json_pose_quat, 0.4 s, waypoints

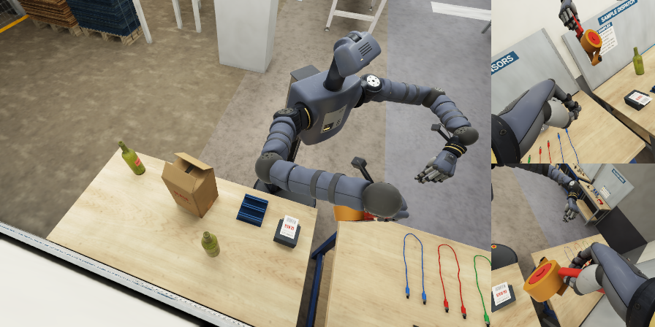R 524 -255 684, -8 2 -100, 22 98 0, 15, tips 18 31 124, 18 63 125, 5 60 124, -13 54 118, -21 32 94. L 511 129 515, 1 -45 -89, -40 82 -41, 0, tips 13 -40 123, 23 -46 124, 6 -50 125, -10 -41 61, -22 -40 55. Base. Camera 566 -714 1320, -47 28 -84, 49 87 1
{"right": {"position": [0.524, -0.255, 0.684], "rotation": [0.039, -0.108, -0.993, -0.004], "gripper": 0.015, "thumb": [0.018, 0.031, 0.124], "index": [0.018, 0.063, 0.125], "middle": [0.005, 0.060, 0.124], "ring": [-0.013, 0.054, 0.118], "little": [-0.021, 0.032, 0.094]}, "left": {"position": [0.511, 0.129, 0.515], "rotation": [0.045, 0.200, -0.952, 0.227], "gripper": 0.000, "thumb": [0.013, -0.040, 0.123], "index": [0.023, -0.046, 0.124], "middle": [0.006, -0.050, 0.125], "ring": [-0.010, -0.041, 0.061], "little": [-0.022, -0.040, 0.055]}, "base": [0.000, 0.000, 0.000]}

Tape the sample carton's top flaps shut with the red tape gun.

{"right": {"position": [0.522, -0.254, 0.686], "rotation": [0.036, -0.105, -0.994, -0.004], "gripper": 0.002, "thumb": [0.015, 0.071, 0.103], "index": [0.020, 0.038, 0.115], "middle": [0.005, 0.049, 0.119], "ring": [-0.012, 0.048, 0.115], "little": [-0.017, 0.030, 0.091]}, "left": {"position": [0.510, 0.129, 0.516], "rotation": [0.044, 0.203, -0.952, 0.226], "thumb": [0.012, -0.043, 0.122], "index": [0.023, -0.048, 0.125], "middle": [0.006, -0.049, 0.124], "little": [-0.021, -0.040, 0.054]}, "base": [0.000, 0.000, -0.260]}
